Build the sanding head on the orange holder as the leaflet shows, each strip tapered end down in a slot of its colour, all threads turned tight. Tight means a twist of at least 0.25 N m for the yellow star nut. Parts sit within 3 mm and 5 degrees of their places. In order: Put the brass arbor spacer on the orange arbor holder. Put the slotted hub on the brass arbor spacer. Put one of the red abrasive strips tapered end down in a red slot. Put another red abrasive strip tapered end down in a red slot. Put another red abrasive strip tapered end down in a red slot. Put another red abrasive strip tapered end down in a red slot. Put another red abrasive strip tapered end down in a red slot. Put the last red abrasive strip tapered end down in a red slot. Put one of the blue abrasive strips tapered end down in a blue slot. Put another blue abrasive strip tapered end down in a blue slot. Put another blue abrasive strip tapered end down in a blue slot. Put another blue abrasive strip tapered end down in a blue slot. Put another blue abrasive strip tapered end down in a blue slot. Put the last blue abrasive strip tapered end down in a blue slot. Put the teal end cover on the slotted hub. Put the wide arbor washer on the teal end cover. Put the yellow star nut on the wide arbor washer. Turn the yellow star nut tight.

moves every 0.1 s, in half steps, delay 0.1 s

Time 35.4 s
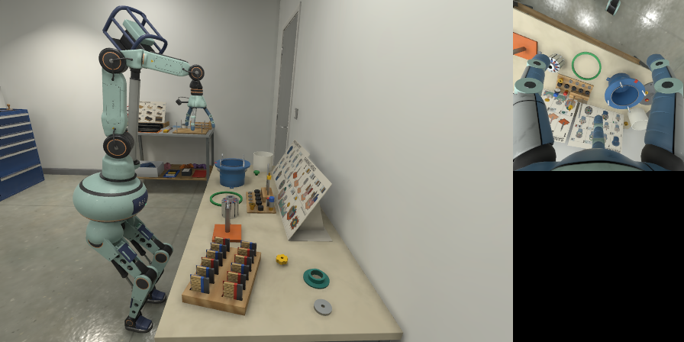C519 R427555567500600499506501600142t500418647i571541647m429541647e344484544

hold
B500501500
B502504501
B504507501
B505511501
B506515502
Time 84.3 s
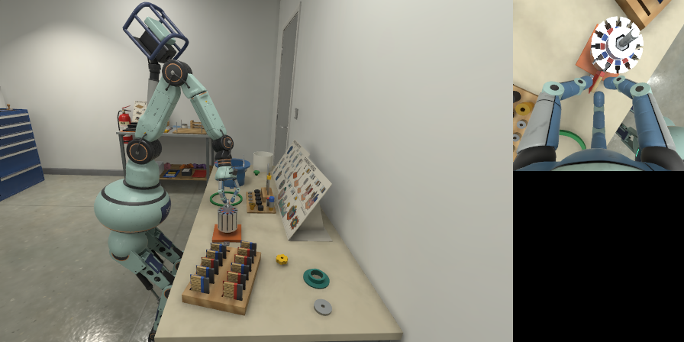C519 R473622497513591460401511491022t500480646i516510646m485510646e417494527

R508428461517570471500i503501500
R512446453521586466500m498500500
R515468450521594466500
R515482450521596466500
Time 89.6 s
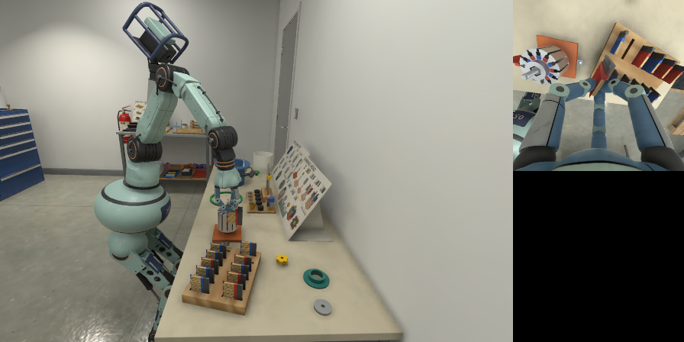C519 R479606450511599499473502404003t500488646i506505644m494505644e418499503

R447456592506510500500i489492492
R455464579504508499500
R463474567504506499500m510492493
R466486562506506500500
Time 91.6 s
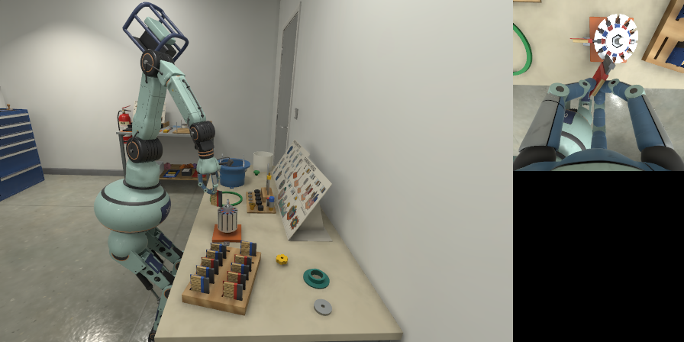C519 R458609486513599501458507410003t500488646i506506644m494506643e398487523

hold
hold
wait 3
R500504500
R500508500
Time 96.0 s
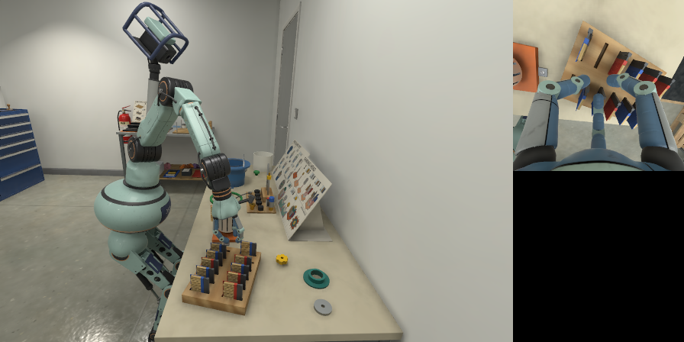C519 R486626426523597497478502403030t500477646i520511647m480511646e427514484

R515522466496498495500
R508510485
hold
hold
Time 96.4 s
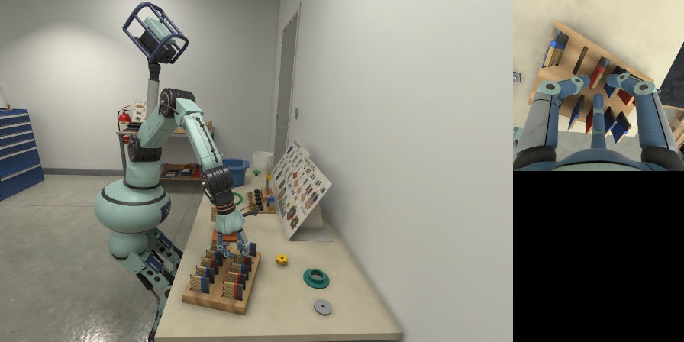C519 R490631417525597496480501402030t500477646i520511647m480511646e430521478

hold
R500514500
R500526500498498501500t500505500i495497500m505497500
R500530500t500511500i490495500m510495500
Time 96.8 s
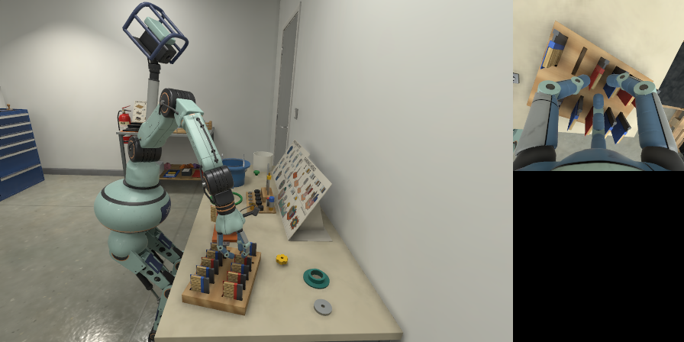C519 R490632417526596495480500402030t500477646i520511647m480511646e430522478

R500526500t500509500i493496500m507496500
R500514500t500507497i490495495m510495495
R500504500t500503500i497498500m503498500
Rt500506497i492495496m507495496
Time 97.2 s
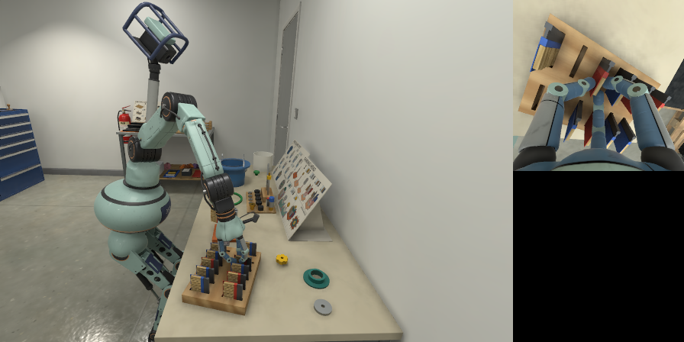C519 R490637417525597495481500402012t500486646i512507646m488507646e432524476

Rt500514493i486490491m514490491
Rt500522487i476485481m524485481
Rt500520488i482487485m519486485
R500496500t500518489i485488488m515488488
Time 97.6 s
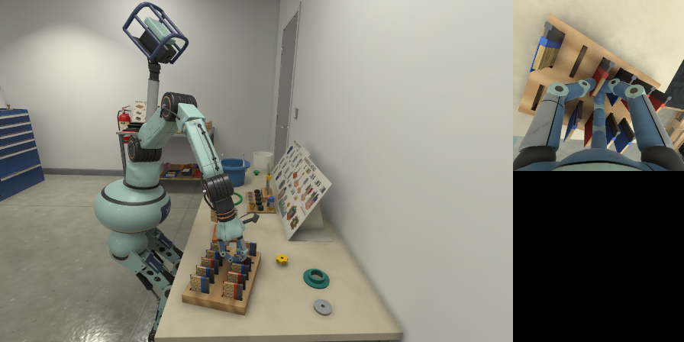C519 R490637417525597495481500402003t500488645i506505644m494505644e432524476

R500478500t500517490i487488489m514488489
R501458504498494501500t500516491i487488490m513488490
R504432520491472505500i488488490
R510414539484446509500m512487490
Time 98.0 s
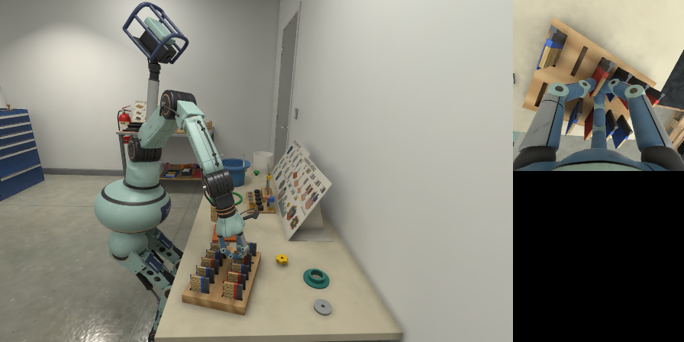C519 R490633418525597495483499401003t500488645i506505644m494505644e431522478

R513418555479420516500
R516432566476404521500i489487491
R515448569476396521500
R514462570479394521500i490487491m511487491
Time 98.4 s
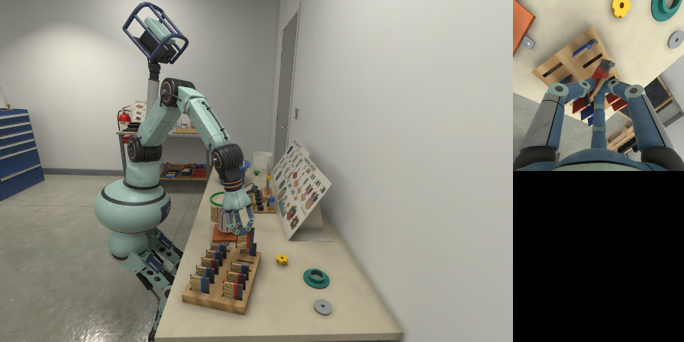C519 R493616429519598492538485409003t500488645i506505644m494505644e428511489

R511470570481394524500
R510474569484396524500
R508476570487394525500t500516491i491487492m509487492
R504476571488394526500
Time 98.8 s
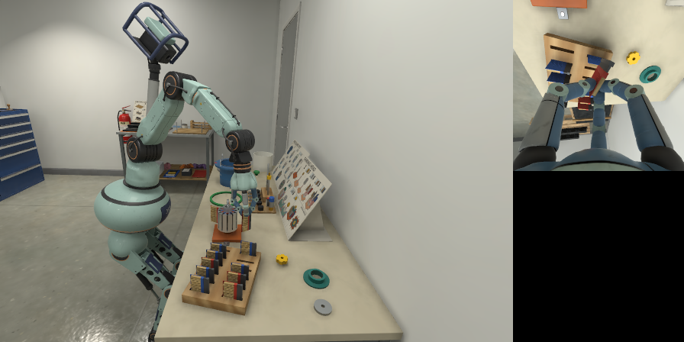C519 R495608444509599489594487468003t500487645i506505644m494505644e428506499

R501478568491396526500i492488492
R500478569494394527500i492488493m508487492
R495480571495394528500i493488493
R495480571498394531500
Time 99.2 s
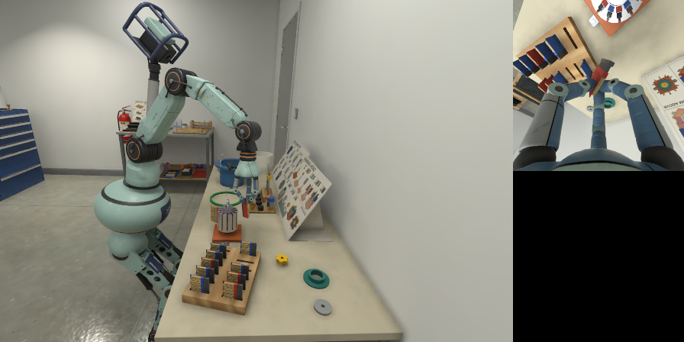C519 R495603459500599485588507547003t500487646i506505644m494504644e427503508

R494482572501394531500m507488493
R493486570504396531500
R490494567506398532500
R487502567509398532500i494488494m506487493
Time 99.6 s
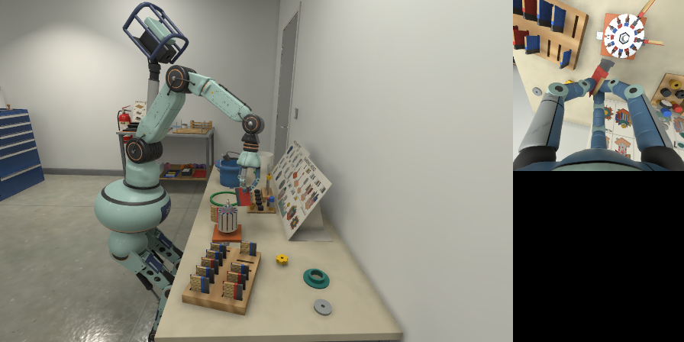C519 R493599475491598481524521595003t500487646i506504644m494504644e426500515

R486508560511410530500
R488516550510426526500
R492528534507448517500
R495536518504472510500i495488494m505487494
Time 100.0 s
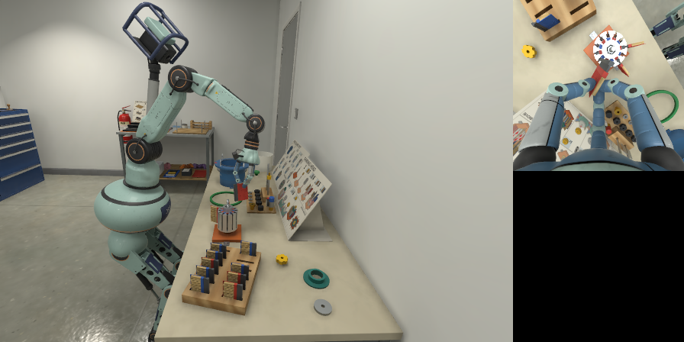C519 R490601488482596478454511588003t500487646i506504644m494504644e426500520

R497538508502488506500
R500532503501496502500
R500520500i496488495
hold
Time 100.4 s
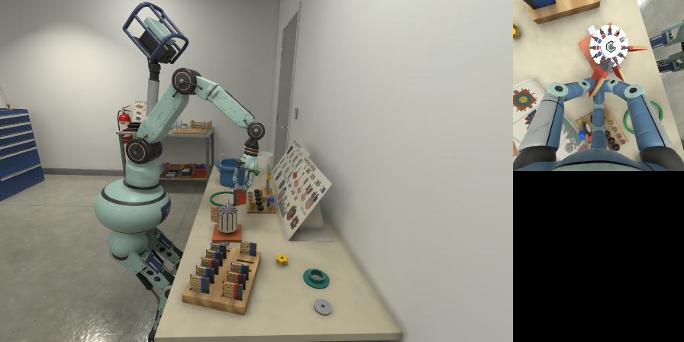C519 R489608490480595478442507581003t500487646i506504644m494504644e429502521

hold
hold
R500500500503500500500i497488495m504488495
R502500499504500502500
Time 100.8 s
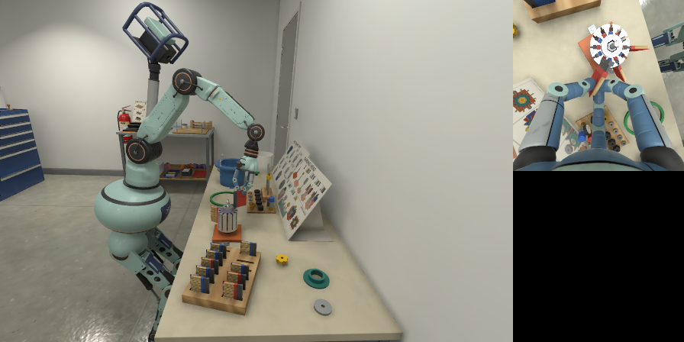C519 R489609491481596478442507581003t500487646i506504644m494504644e430502521

R502500499504500502500
R502500499504500502500
R502500499504502502500t500514493i487492491m513492491
hold
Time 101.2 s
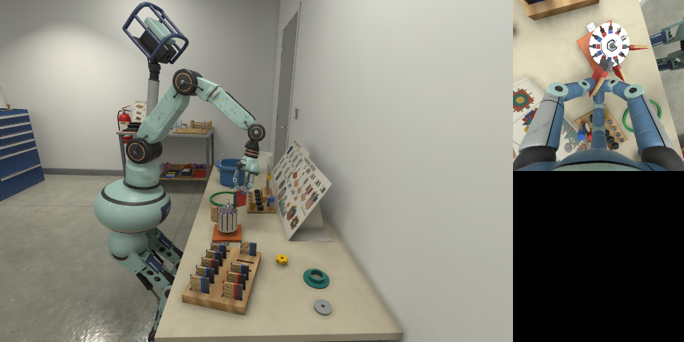C519 R490609490479596481442503581003t500487646i507504644m494504644e430503520

R502500499501500502500i488492491
hold
Rt500513494i489492492m511492492
hold
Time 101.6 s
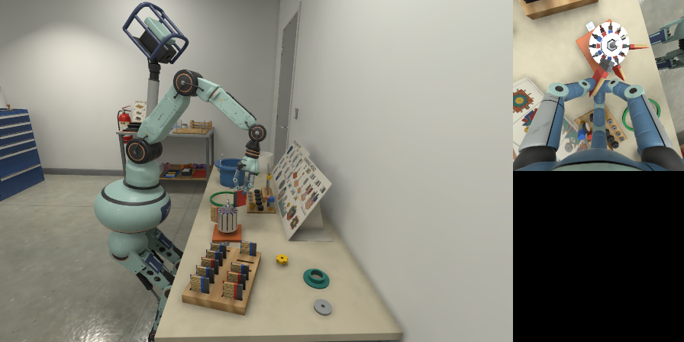C519 R490609490478596482442502582003t500487646i506505644m494505644e431503519

hold
R500500500500496500500t500512494i490493493m510492493
R500500500500492500500t500511494i491493493m509493493
R498500501500494500500i492493494m509493494
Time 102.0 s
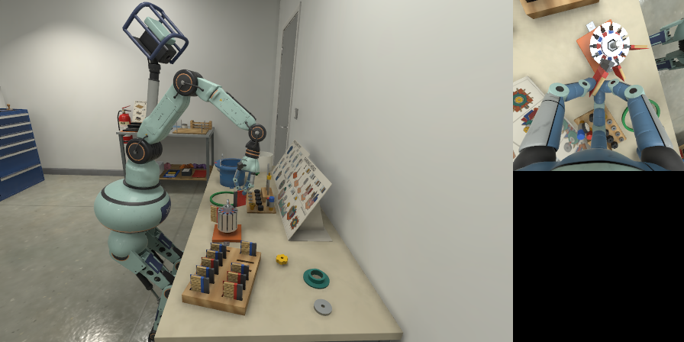C519 R490609490479596482441502580003t500487646i506505644m494505644e431503519

R498502501t500510495m508493494
R500506500
R500510500
R500510500
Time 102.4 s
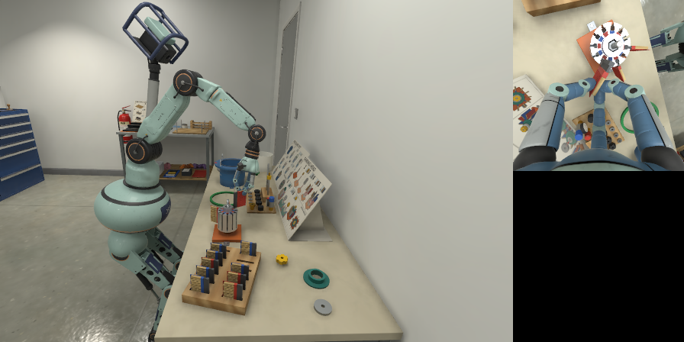C519 R490610490479596482439502579003t500487646i506505644m494505644e431503519

R500508500
R500500500
hold
hold
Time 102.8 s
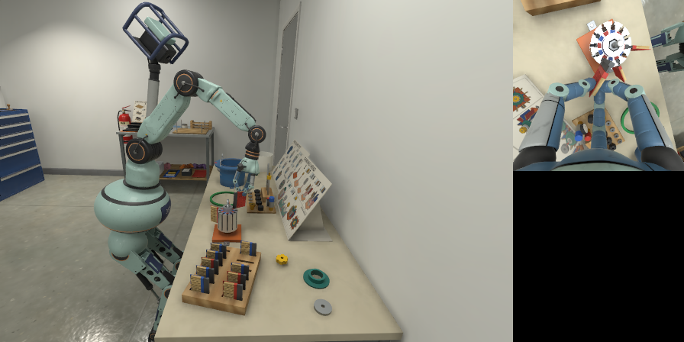C519 R490611490479596481439502579003t500487646i506505644m494505644e431504519

hold
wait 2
R500494500
R500488500t500511494m509493493
hold
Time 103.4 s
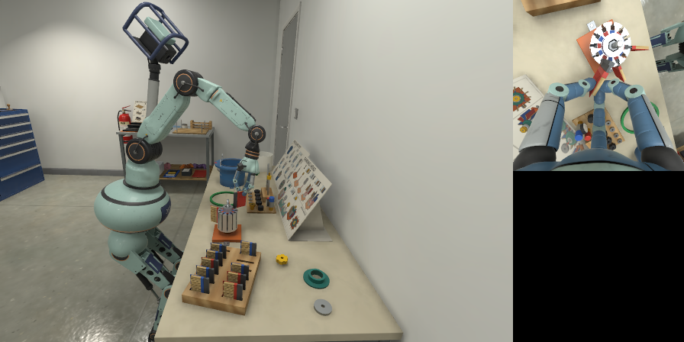C519 R490610490479596481439502579003t500487646i506505644m494505644e431503519

hold
Ri490493493m510493493
Rt500512494i489492493m511492493
Rt500513493i489492492m511492492
R500500500499502498500
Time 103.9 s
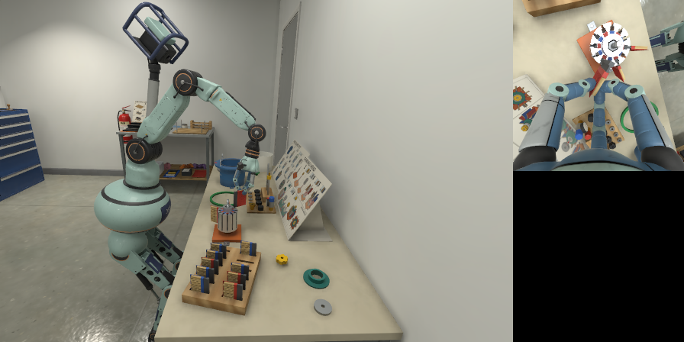C519 R490609490479596482439502579003t500487646i506505644m494505644e431503520

R502500499496504498500
R502500499495504497500
R500500500496504495500
hold
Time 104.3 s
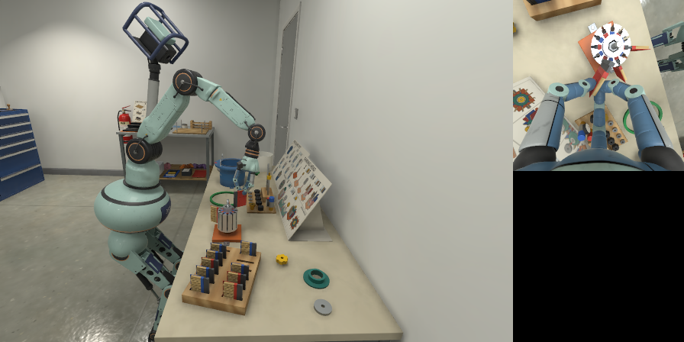C519 R490609490480596479441505581003t500487646i506505644m494505644e430503520

hold
hold
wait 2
R500504500
R502508499
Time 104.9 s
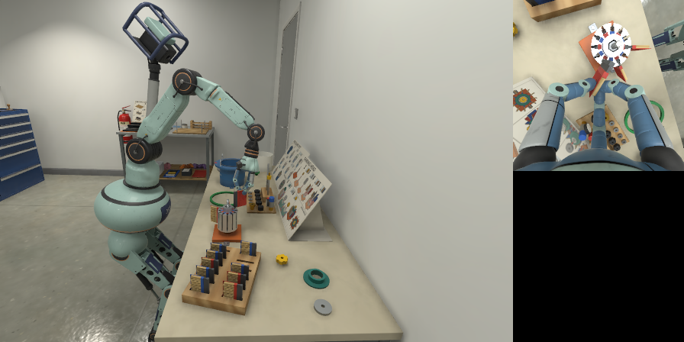C519 R490609490481596479442506581003t500487646i506505644m494505644e430502520

R500510500
R500510500
R500508500
hold
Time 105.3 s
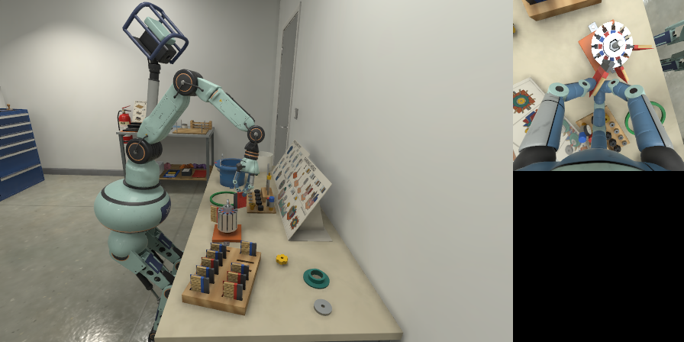C519 R490611490481596479442506581003t500487646i506505644m494505644e431503520

R500502500
hold
hold
R500514500498498501500
R500530500
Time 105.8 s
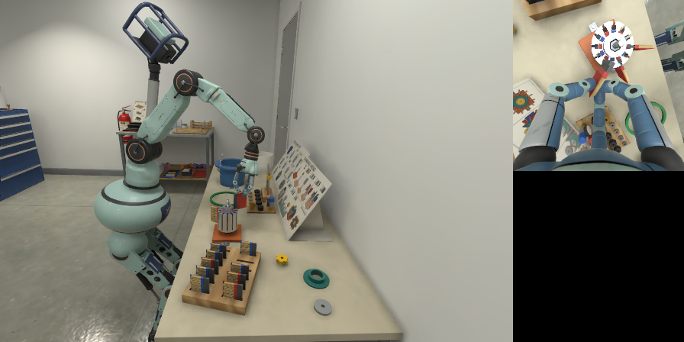C519 R490612490481596479442506581003t500487646i506505644m494505644e431503520

R500544500500498500500
R500548500
R500548500
R500542500t500509495i492493494m509494494
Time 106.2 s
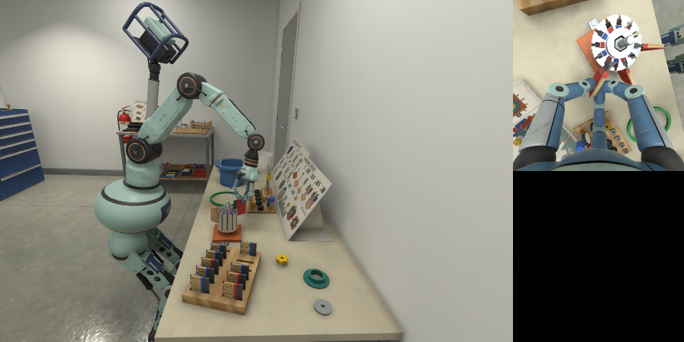C519 R490621490481596479441506580003t500487646i506505644m494505644e435506519

R500534500500500500500t500503498i497498498m503498498
R499524498t500499500i501501500m499501500
Rt500497500i503502500m497502500
R500502500t500497500i503502500m497502500
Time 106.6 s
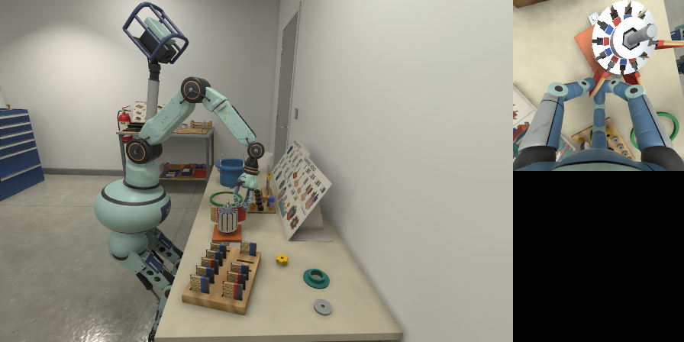C519 R490628490481596479441506580005t500486646i506506644m493506644e438510518

hold
Ri503501501m497501501
R500496500t500499500i505501501m496501501
R500480500i505501502m495501502
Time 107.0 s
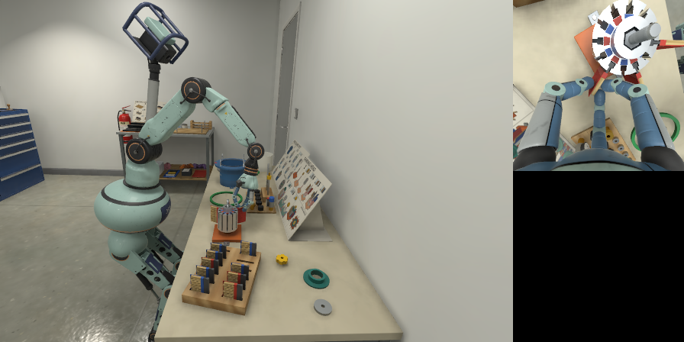C519 R490629490481596479441506580012t500483646i509508644m490508644e439510518

R497458497500502500500t500494501i509503502m491503502
R495432488498516494500
R492416478496532490500m494503501
R486428469495544486500t500498500
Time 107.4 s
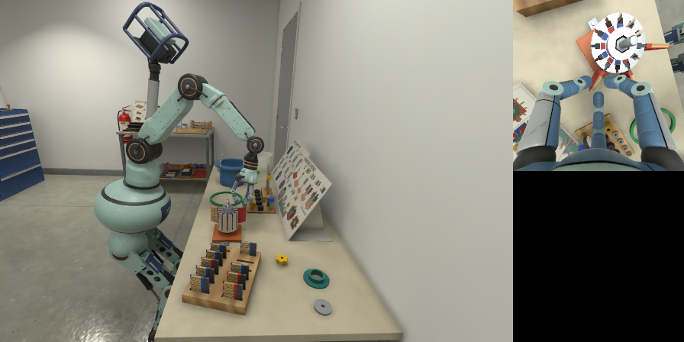C519 R489619489482596479445508583025t500479647i517510646m483510646e434506519

R486450459493554483500
R485474452493566480500
R481490445493578477500
R477494435493592474500
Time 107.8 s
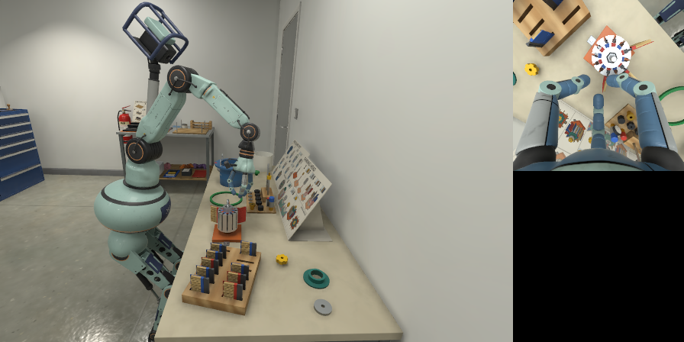C519 R486608480487597481485517597030t500477647i519511647m480512647e425500517

R475498432495600473500
R475504429496600471500
R475514429499602472500
R475522429500602473500
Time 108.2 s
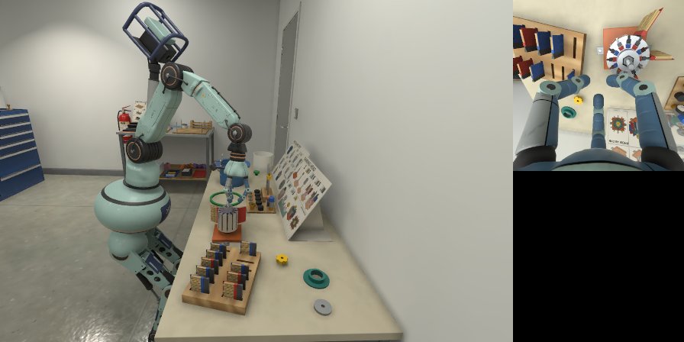C519 R481608466495599484557516580030t500477647i519511647m480512647e421498512

R475528426503604473500
R474532427506604473500
R474532427507604475500
R474530427511606477500
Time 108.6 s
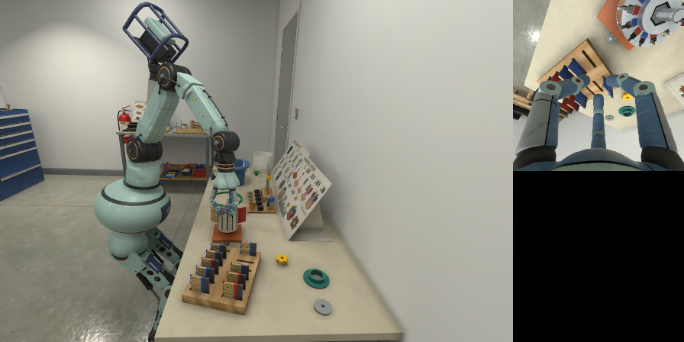C519 R476614450504599488599498514030t500477647i519511647m480512647e420500504

R474530427514604477500
R474532425516604476500
R475530426517604477500
R472530426521606479500
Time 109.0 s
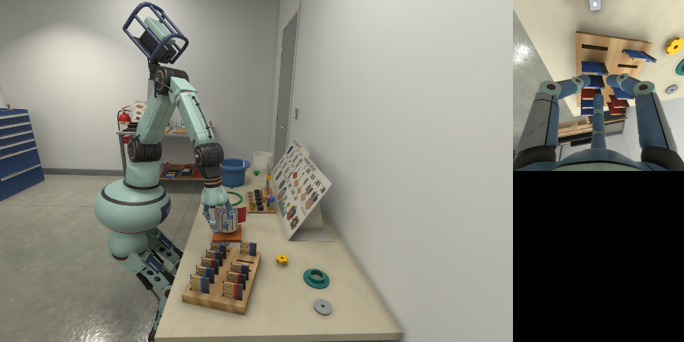C519 R471620434513599491577484438030t500477647i519511647m480512647e420504493

R475530429523600480500
R479528436522588483500
R482524446519574486500
R487522464513552491500
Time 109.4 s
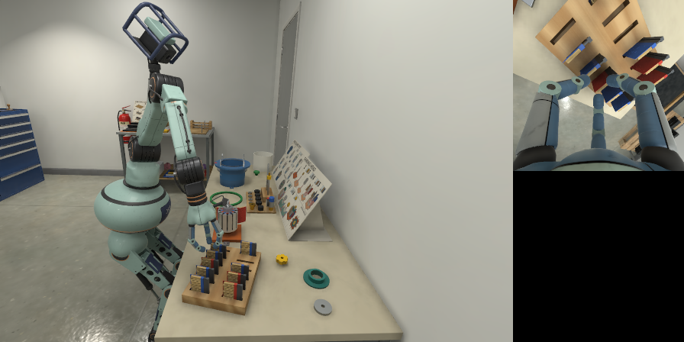C519 R465627418522597495509493401030t500477647i519511647m480512647e419510481

R492522478509532495500
R496514490503514497500
hold
hold
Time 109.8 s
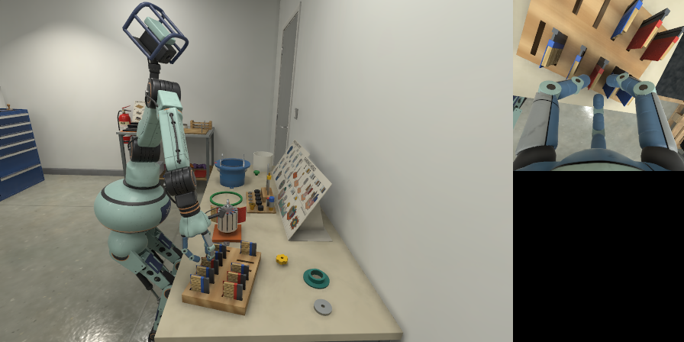C519 R463631412525597495481500402030t500477647i519511647m480512647e419514475

R498500501500500500500
hold
R500512503
R501524504t500506500i495497500m505497500
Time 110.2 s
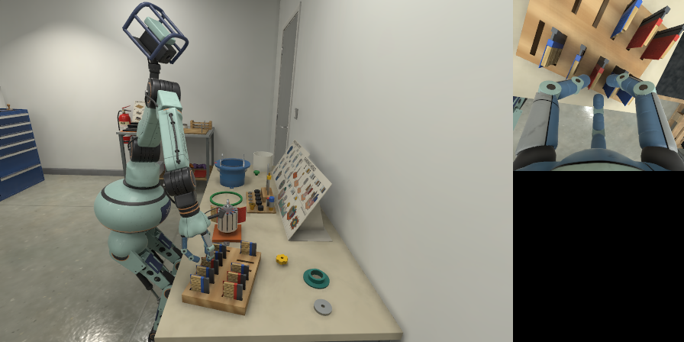C519 R463632412525597495481500402030t500477647i519511647m480512647e419514475

R500528503t500505499i497498499m504498499
R500524500500498500500t500512495i486492493m515491493
R500514500t500505500i496498500m504497500
Rm502499501
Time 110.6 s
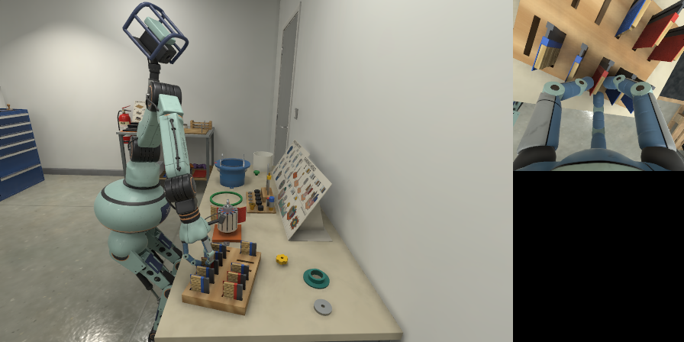C519 R463637413525597496482500402010t500486644i510506643m490506644e420517473

Rt500495502i506503503m499500503
Rt500499500i501500501m501499501
Rt500512494i486492492m514492492
Rt500523488i473485482m525486482
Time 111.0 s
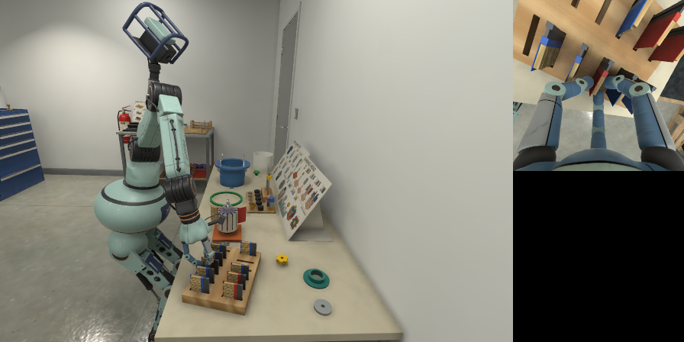C519 R463637413525597495482500402015t500483646i514508646m488507646e420517473

R500496500t500498501i498499501m498501501
R500480500t500506497i498496498m505494497
R500456503t500515491i487489490m516488488
R499426508500496500500t500522486i480485482m523484480
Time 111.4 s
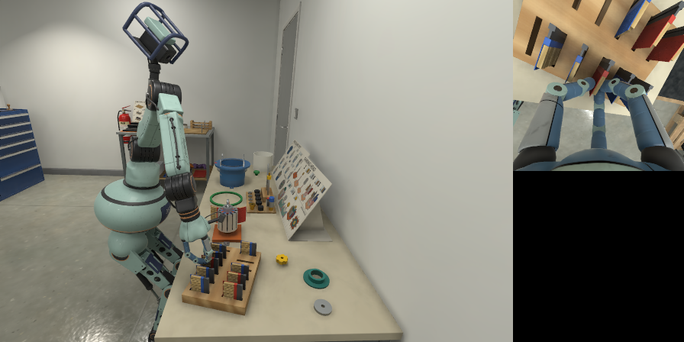C519 R463634413525597496482500402005t500486646i507505644m493505644e420516474

R499406523500490500500t500520488i480487483m521486482
R497410551501480502500t500519489i481488485m520487484
R496422581504468505500
R498438603504456505500m521486483
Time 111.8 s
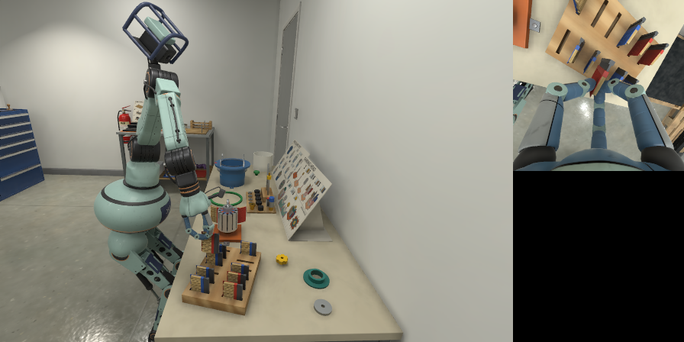C519 R463616421525597498493500400002t500487645i506505643m495505643e415506484

R497454615505450503500
R496460620506448500500
R498462619507448499500
R497466609507454499500m520487484
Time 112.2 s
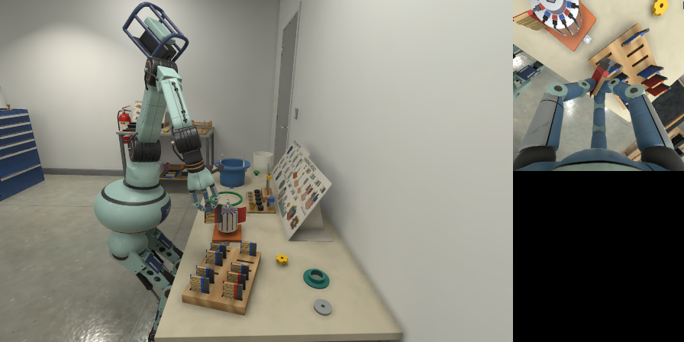C519 R462605447523597510530503404002t500487645i506505643m495505644e410495500

R497474596507460499500
R497486572506468498500
R498500547506478498500
R500520527504488499500t500518490
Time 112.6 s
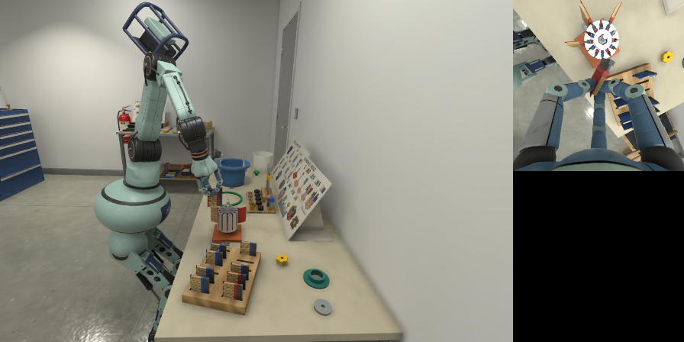C519 R461600466520596519556505417002t500487645i506505643m495505644e405490511

R502536511
R503538503500498500500
R500532500
R499518498i482488486
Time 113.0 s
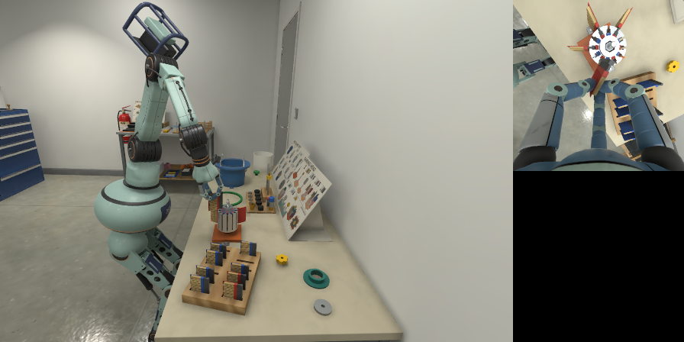C519 R461607468519596520557506418002t500487645i506505643m495505644e407492509

Rm519487485
hold
R500500500
hold
R498502501499502498500
R496504501497504497500
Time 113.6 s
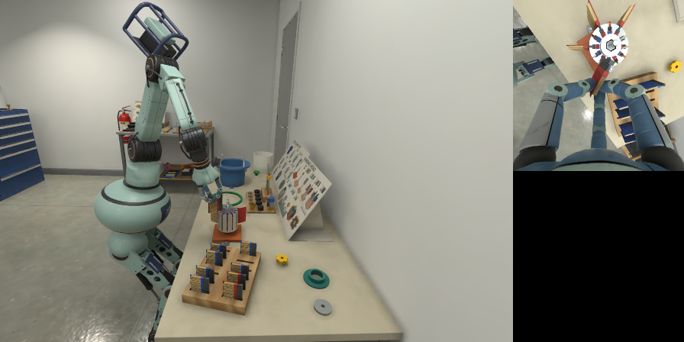C519 R461609468519596520558506418002t500487645i506505643m495505644e408492508

R494504502497504497500
R494502502497504497500
hold
R498500501
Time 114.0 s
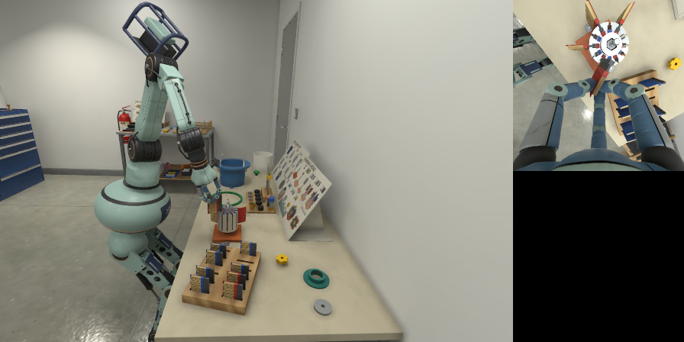C519 R460609468522596518555503417002t500487645i506505643m495505644e407491509

hold
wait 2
R500502500500498500500
R500504500
R500506500
